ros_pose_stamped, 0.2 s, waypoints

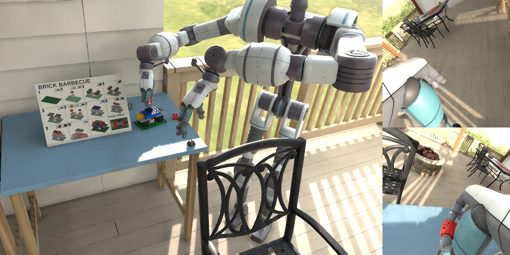R 448 -515 962, 1 9 -100, 90 42 5, 14, tips 25 34 133, 26 81 135, 9 56 79. L 683 -127 1126, 0 0 -100, -100 0 0, 119, tips 21 13 152, 30 -130 154, 6 -130 154. Base. Camera 1585 393 1803, -72 -42 -56, -54 84 7
right_pose: {position: {x: 0.4484, y: -0.5151, z: 0.9625}, orientation: {x: -0.535, y: -0.844, z: -0.043, w: 0.021}}
right_gripper: {position: 0.0140}
right_thumb: {thumb_x: 0.0250, thumb_y: 0.0337, thumb_z: 0.1330}
right_index: {index_x: 0.0260, index_y: 0.0805, index_z: 0.1349}
right_middle: {middle_x: 0.0087, middle_y: 0.0558, middle_z: 0.0786}
left_pose: {position: {x: 0.6828, y: -0.1273, z: 1.1259}, orientation: {x: -0.707, y: 0.707, z: 0.001, w: 0.001}}
left_gripper: {position: 0.1190}
left_thumb: {thumb_x: 0.0214, thumb_y: 0.0135, thumb_z: 0.1519}
left_index: {index_x: 0.0299, index_y: -0.1296, index_z: 0.1536}
left_middle: {middle_x: 0.0058, middle_y: -0.1301, middle_z: 0.1545}
base: {forward: 0.0000, left: 0.0000, turn_left: 0.000}

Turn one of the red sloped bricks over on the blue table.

right_pose: {position: {x: 0.4606, y: -0.5011, z: 0.9531}, orientation: {x: -0.642, y: -0.762, z: -0.063, w: 0.057}}
right_gripper: {position: 0.0000}
right_thumb: {thumb_x: 0.0253, thumb_y: 0.0378, thumb_z: 0.1310}
right_index: {index_x: 0.0271, index_y: 0.0737, index_z: 0.1322}
right_middle: {middle_x: 0.0087, middle_y: 0.0558, middle_z: 0.0785}
left_pose: {position: {x: 0.6821, y: -0.1271, z: 1.1262}, orientation: {x: -0.707, y: 0.707, z: 0.000, w: 0.000}}
